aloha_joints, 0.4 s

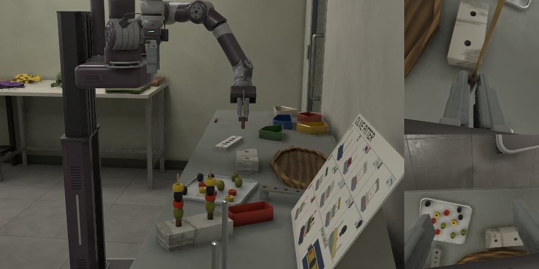R joints 62 0 9 130 0 42 -62, 184 -422 1200, 0 0 -100, 0 100 0, 94. L joints -27 62 14 70 75 41 50, 481 -182 998, -5 -69 -72, -100 7 0, 12. Torso joints 868. Base. Camera 310 -1877 1347, 1 97 -24, 100 -1 0
[-0.465, 1.090, 0.249, 1.223, 1.313, 0.722, 0.864, 0.12, 1.086, -0.008, 0.150, 2.268, -0.001, 0.731, -1.085, 1.00, 0.868, 0.000, 0.000, 0.000]

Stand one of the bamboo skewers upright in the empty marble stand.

[-0.580, 1.333, 0.230, 0.945, 1.618, 0.752, 0.791, 0.07, 1.086, -0.010, 0.150, 2.270, -0.001, 0.732, -1.085, 1.00, 0.868, 0.000, 0.000, 0.000]
